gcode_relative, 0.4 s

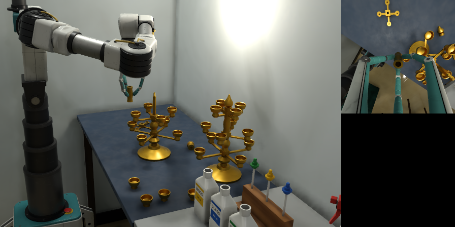R 380 -117 233, 0 0 -100, 18 -98 0, 21, tips 0 -17 198, 15 9 198, -14 8 198. Base. Camera -6 -1597 719, 34 87 -35, 93 -35 2

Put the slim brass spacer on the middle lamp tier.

G91 G1 X37.6 Y-74.6 Z49.9 A0.2 B0.0 C-0.5 S6.1
